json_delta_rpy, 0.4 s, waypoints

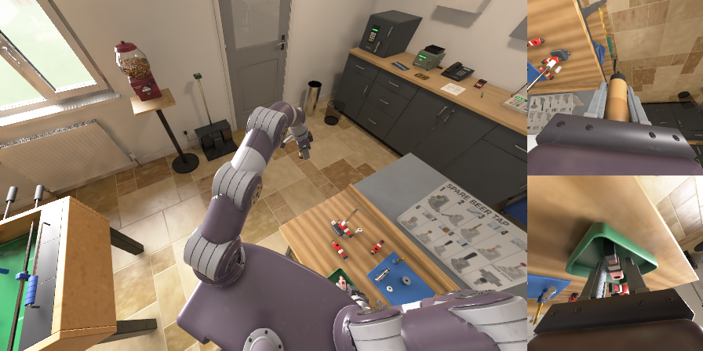R 237 -242 27, 47 17 -86, -33 94 1, 36. L 633 123 327, 21 -28 -94, 81 59 0, 31. Base. Camera 9 32 959, 53 27 -80, 44 -90 0

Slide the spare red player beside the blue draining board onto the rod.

{"right": {"position": {"x": 4.1, "y": -2.0, "z": 40.4}, "rotation": {"roll": 0.0, "pitch": 0.1, "yaw": -1.1}}, "left": {"position": {"x": -0.1, "y": 0.2, "z": 0.1}, "grip": 0.23}}
